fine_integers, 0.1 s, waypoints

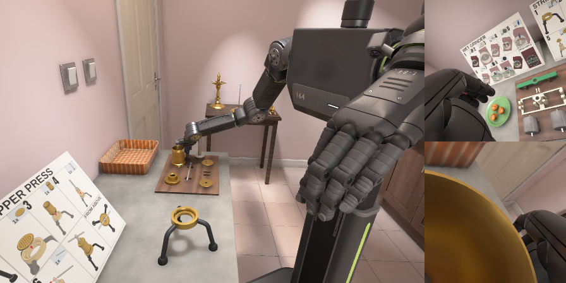R 295 -607 10, 0 0 -100, 0 -100 0, 32, tips 13 10 92, 13 71 93, 5 38 54, -8 36 47, -18 35 43. L 453 344 463, 0 0 -100, -100 0 0, 81, tips 13 10 103, 18 -89 104, 3 -90 105, -11 -90 102, -24 -88 86. Base. Camera 669 479 599, -40 -82 -40, -91 42 4
29508,-60669,987,-31402,37,-2,3227,1290,955,9226,1276,7104,9251,536,3779,5357,-817,3584,4748,-1826,3493,4326,45286,34427,46301,22201,-22198,-13,8060,1265,1037,10329,1774,-8906,10425,336,-8956,10524,-1054,-9011,10210,-2366,-8788,8574,0,0,0

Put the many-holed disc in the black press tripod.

29509,-60707,2830,-31399,87,16,1745,1298,2754,8807,1576,5014,8638,536,3785,5434,-823,3597,4735,-1776,3500,4404,45263,34348,46335,22213,-22206,-13,8060,1265,1037,10329,1774,-8906,10425,336,-8956,10524,-1054,-9011,10210,-2366,-8788,8574,-9,-28,-5
